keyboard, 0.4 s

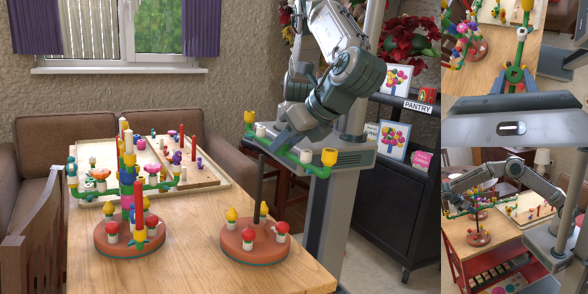R 142 227 699, -41 76 50, 78 2 62, 35. Base. Camera 493, 1 32 95, 100 -4 0

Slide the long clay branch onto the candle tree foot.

> a27 f4 w14 k1 x10
